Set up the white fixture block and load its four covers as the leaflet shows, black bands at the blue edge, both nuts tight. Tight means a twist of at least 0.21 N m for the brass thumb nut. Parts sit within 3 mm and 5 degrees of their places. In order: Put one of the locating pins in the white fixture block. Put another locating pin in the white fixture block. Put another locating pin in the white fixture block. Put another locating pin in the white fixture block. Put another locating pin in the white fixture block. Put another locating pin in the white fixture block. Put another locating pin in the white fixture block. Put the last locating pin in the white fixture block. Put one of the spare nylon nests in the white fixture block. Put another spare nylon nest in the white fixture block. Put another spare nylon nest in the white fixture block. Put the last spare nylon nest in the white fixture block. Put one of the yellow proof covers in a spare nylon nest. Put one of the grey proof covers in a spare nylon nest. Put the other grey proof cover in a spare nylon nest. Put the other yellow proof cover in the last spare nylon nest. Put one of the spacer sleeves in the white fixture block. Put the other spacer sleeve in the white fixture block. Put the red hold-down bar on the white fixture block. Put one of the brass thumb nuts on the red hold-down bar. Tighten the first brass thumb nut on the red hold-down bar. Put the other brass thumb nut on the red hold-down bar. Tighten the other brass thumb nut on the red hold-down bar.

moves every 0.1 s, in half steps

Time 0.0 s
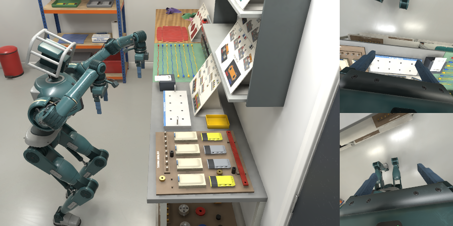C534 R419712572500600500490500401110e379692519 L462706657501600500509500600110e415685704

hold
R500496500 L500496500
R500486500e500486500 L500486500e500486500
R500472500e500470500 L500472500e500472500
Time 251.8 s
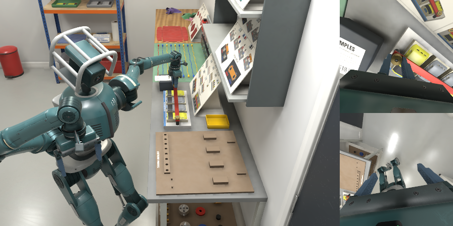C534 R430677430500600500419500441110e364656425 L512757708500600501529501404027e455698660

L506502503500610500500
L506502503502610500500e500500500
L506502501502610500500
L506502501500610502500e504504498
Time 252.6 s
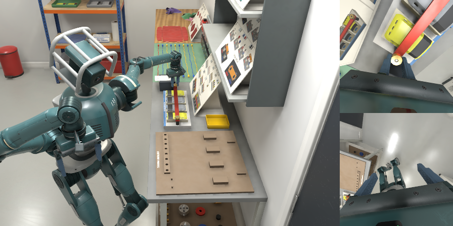C534 R430677430500600500419500441110e364656425 L512757708500600501404500471027e455698660

L504502498500610502500
L504502498500610502500e502506498
L502502498500610502500
L502502498500604502500
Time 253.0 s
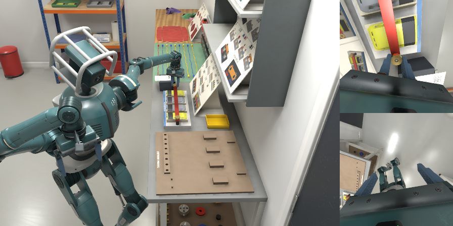C534 R430677430500600500419500441110e364656425 L513757708501600501411500546027e455698660

L502502498500568502500
hold
hold
hold
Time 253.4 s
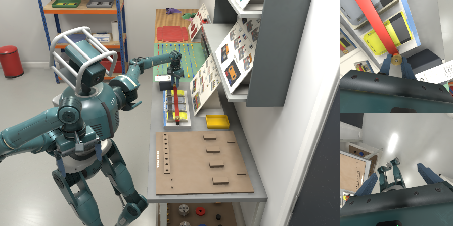C534 R430677430500600500419500441110e364656425 L513757708501600501423500563027e455698660

L500502498500500502514
L500502498500500502510
L500500500
hold
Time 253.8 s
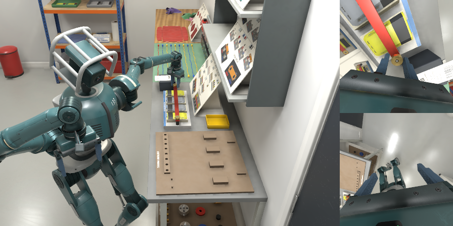C534 R430677430500600500419500441110e364656425 L513757708500600501423499563037e455698660

L500500500500476500500
L500500500500434500500
L500500500500404500500e498506498
L500500500500392498500
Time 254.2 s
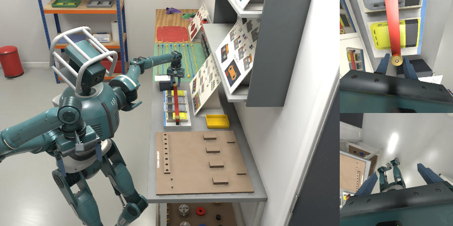C534 R430677430500600500419500441110e364656425 L513757708500600501402499520037e456698660

L500500500500390498500
L500500500502390498500
L500500500500390500500e498504498
L500500500500390498500
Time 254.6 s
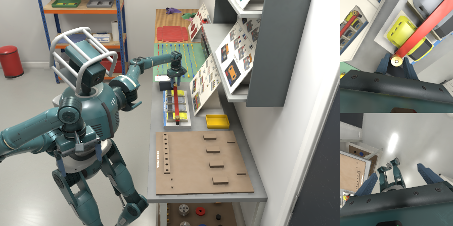C534 R430677430500600500419500441110e364656425 L513757708500600501412500453037e455698660

L500500502500390498500
L500500500500390498500e498498500
L500500500500390498500
L500500500500390498500e498504500
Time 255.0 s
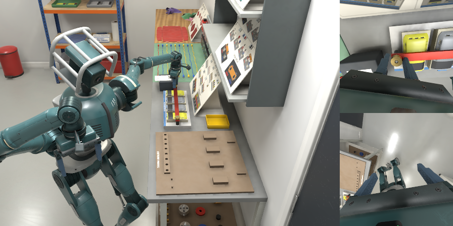C534 R430677430500600500419500441110e364656425 L513757708500600501480501402037e455698660

L498500500500390500500
L500500500500390498500
L500500500500390498500e498502500
L500500500500390498500
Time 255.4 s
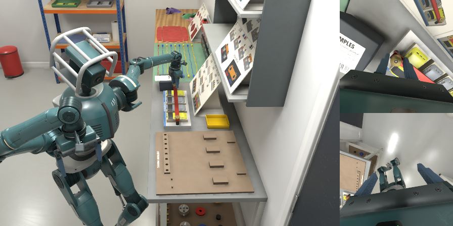C534 R430677430500600500419500441110e364657425 L513757708500600501547501412037e455698660

L500500500500390498500e500508500
L500500500500390500500
L500500500500390498500
L500500500500392498500
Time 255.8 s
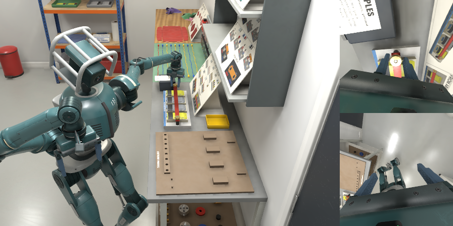C534 R430677430500600500419500441110e364656425 L513757708500600501598500480037e455699660

L500500500500390498500e498504500
L500500500500390500500
L500500500500390498500
L500498500500392498500e500506500
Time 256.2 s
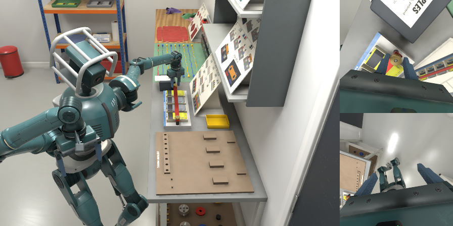C534 R430677430500600500419500441110e364657425 L513757708500600502583499555037e455699660

L500500500500390498500
L502500500500390498500
L500502500500390500500
L500500500500390498500e500506500
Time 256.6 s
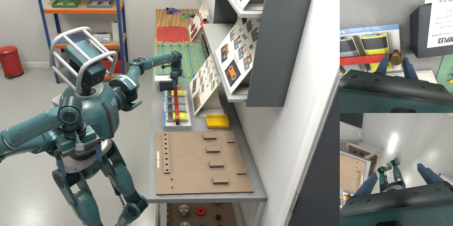C534 R430677430500600500419500441110e364656425 L513757708499600502520499598037e455699660

L500500500500414498500
L500500500498456500500
hold
L500500500500498500500
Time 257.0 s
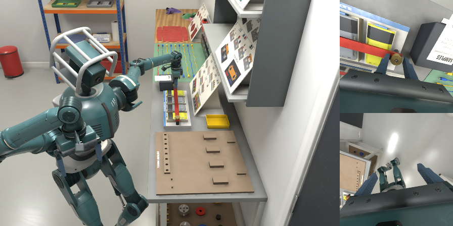C534 R430677430500600500419500441110e364657425 L513757708499600501490499600037e456700659

L500500500500500500463
hold
hold
hold
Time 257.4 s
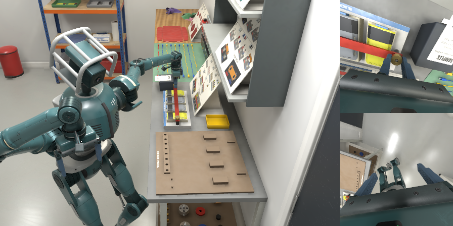C534 R430677430500600500419500441110e364657425 L513757708499600501490499599027e456700659

hold
hold
L500500500502524500500
L500500500502566500500
L500500502502596500500
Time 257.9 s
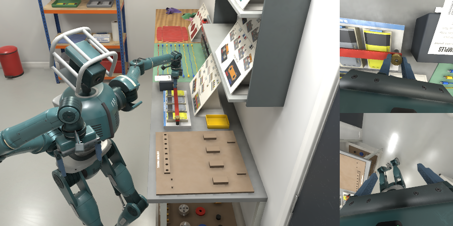C534 R430677430500600500419500441110e364657425 L513757708500600501520499598027e455700659

L500500502502608500500e500502502
L500500502502610502500
L500500502502610502500
L500500502500610502500
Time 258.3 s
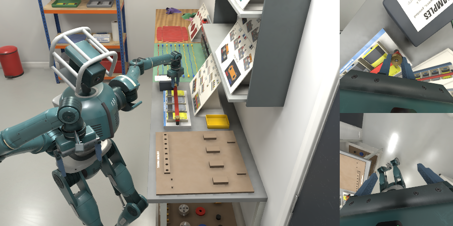C534 R430677430500600500419500441110e364656425 L513757707500600501583500556027e455699660

L502500504500610502500e504502498
L502500504500608502500
L502500504502608500500
L502500504502610500500
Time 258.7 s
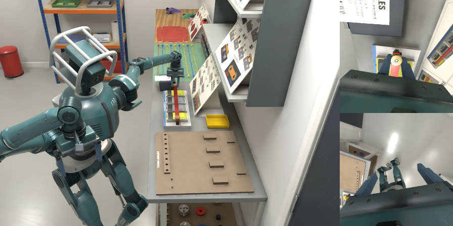C534 R430677429500600500419500441110e364656425 L512757707500600501598500481027e455699659

L504500504502610500500e500500500
L504500504502610502500
L504500504502610502500
L504500502502610500500e504500502
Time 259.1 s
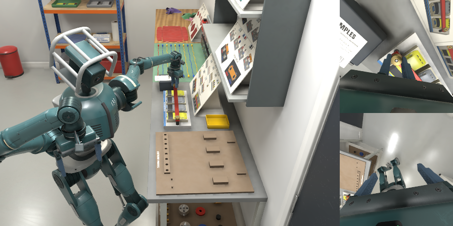C534 R430677429500600501419501441110e364656425 L512757707500600501556501417027e455698660

L504500502502610500500
L506500503502610500500
L506500503502610500500e502498500
L506500501502610502500
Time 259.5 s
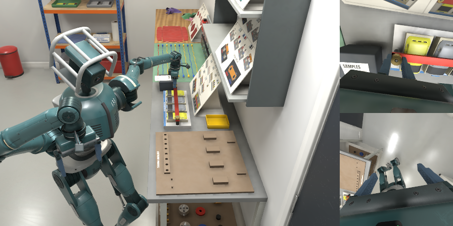C534 R430677430500600500419501441110e364657425 L512757708500600501481501402027e455698660

L506500501502610502500
L506500501500610500500e500502498
L504500500500610500500
L504500498500610500500
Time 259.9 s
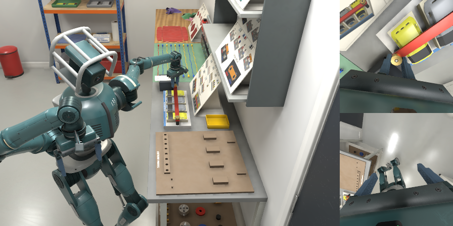C534 R430677430500600500419500441110e364656425 L512757708500600501417501444027e455698660

L504500498500610502500e504500500
L504502498500612502500
L504502498500610502500
L502502498500610502500e504504500
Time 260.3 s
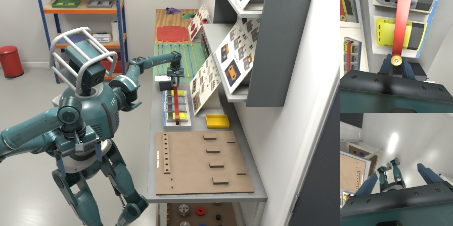C534 R430677430500600500419501441110e364657425 L512757708500600501402500519027e455698660

L502502498500610502500
L502500498500586502500
L502500498500546502500
hold
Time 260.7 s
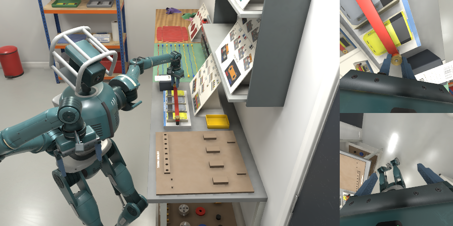C534 R430677430500600500419500441110e364656425 L513757708501600501423500563027e455698660

hold
hold
L500500498500500502515
L500500498500500502510
hold
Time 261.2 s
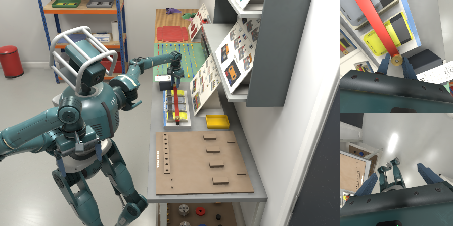C534 R430677430500600500419500441110e364656425 L513757708500600501423500564037e455698660

hold
L500500502500476500500
L500500502500434500500
L500500500500402500500e502502500
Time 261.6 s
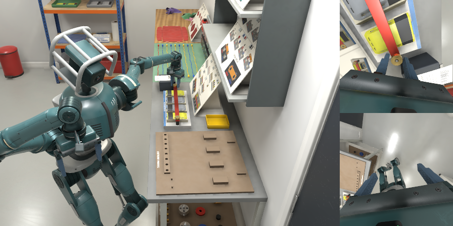C534 R430677430500600500419500441110e364656425 L513757708500600501411499546037e455697660

L500500498500392498500
L500500498500390498500e500506502
L500500500500390498500
L500502500500390498500
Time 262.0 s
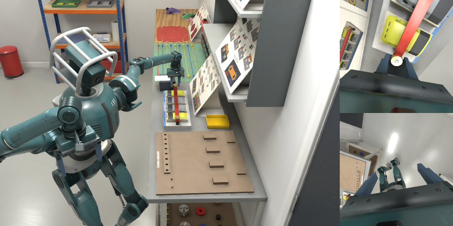C534 R430677430500600500419501441110e364657425 L513757708500600501402500480037e455698660

L500500500500390500500e498502498
L500500500500390500500
L500500500500390498500
L500500502500390498500e500506500
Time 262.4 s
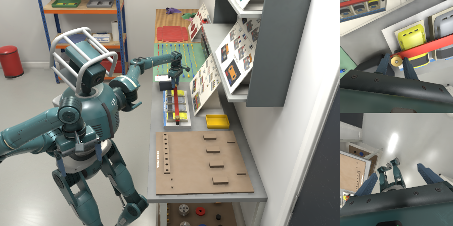C534 R430677430500600500419500441110e364657425 L513758708500600501453501412037e455698660

L500500500500390498500
L500500500500390498500
L500500500500390500500
L500500500500390500500e500504498
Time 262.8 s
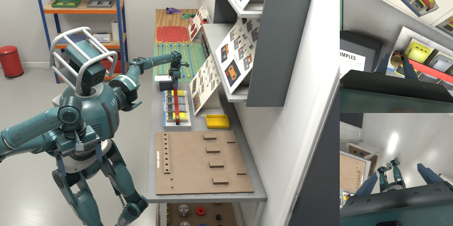C534 R430677430500600500419500441110e364656425 L513757708500600501530501404037e455698660

L500500500500392500500
L500500500500392498500
L500500500502390498500
L500500500500390498500e498504500
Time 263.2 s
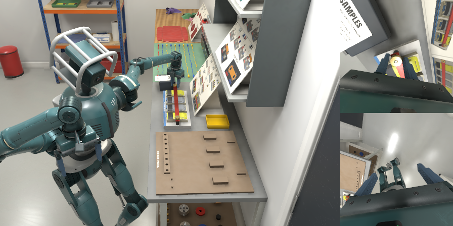C534 R430677430500600500419500441110e364656425 L513758708500600501588501453037e455698660

L500500500500390498500
L500500500500414500500
L500500500500454500500
hold
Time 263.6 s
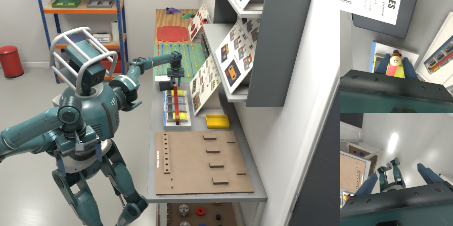C534 R430677430500600500419500441110e364656425 L513757708500600501600500508037e455699660

hold
L500500500500502500463
hold
hold
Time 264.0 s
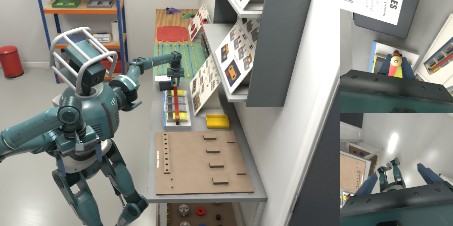C534 R430677430500600500419500441110e364656425 L512758708500600501599500510028e455699660

hold
L502500500500524500500
L502500500500564500500e500502500
L502500500500596500500
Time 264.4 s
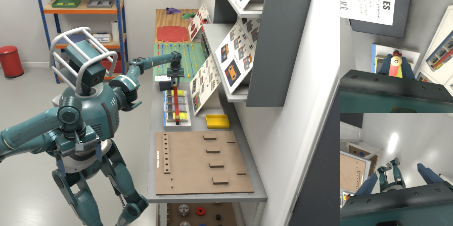C534 R430677430500600500419500441110e364657425 L512758708500600501600500490027e455699660

L502500500500608502500
L502500500500610502500e500502498
L502500500500608502500
L502500500502608502500
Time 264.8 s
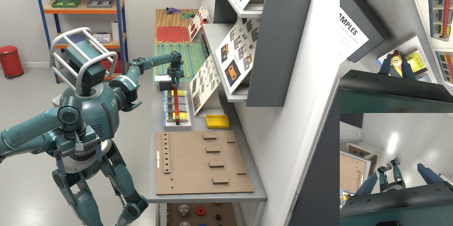C534 R430677430500600500419500441110e364657425 L512758708500600501565500424027e455699660

L502500500502610502500
L502500500502610502500e502502500
L502500500502608502500
L502500500500608502500
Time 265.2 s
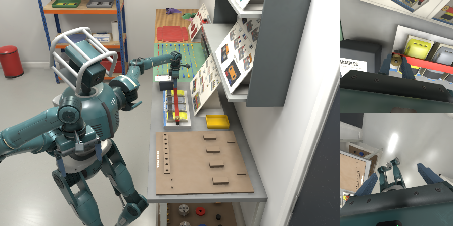C534 R430677430500600500419500441110e364656425 L512758708500600501493501400027e455699660

L502500500500608502500
L502500502502608502500e502502500
L502500502502610502500
L502500502500608502500
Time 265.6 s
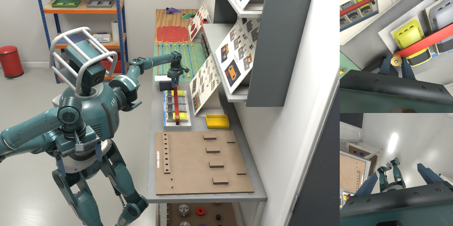C534 R430677430500600500419500441110e364657425 L512758708500600501432501427027e455698660

L502500502500608502500
L502500502500608502500e500502498
L502500502500608502500
L502500502500608502500
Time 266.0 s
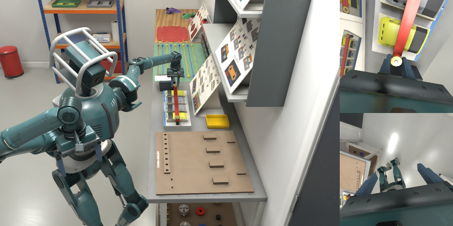C534 R430677429500600500419500441110e364657425 L512758708500600501400500495027e455698660

L502500502500610502500
L502500502502586502500e504504500
L504500502502544500500
hold
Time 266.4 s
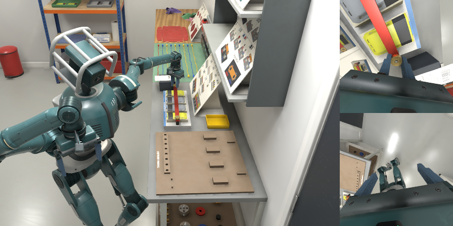C534 R430677430500600500419500441110e364656425 L512758708500600501419499559027e455698660

hold
hold
L504500502502500500514
L504500502502500500510
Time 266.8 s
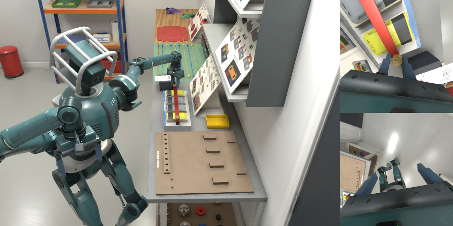C534 R430677430500600500419500441110e364656425 L513758708500600501420499560035e455698660

hold
L498500500500498500500
L498500500500476500500
L500500500500434500500
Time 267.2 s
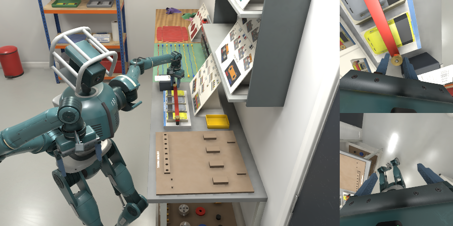C534 R430677430500600500419500441110e364656425 L513758708500600501416499555037e455698660

L500500500500402498500
L500500500500392498500
L498500500500390498500e496506500
L500498500500390498500
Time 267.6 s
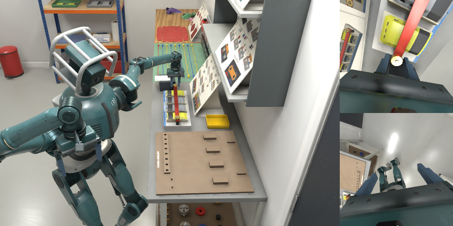C534 R430677430500600500419500441110e364656425 L513758708500600501401500485037e455698660

L500500500500390498500
L500500500500390498500
L500500500500390498500e504504502
L500498500500390498500
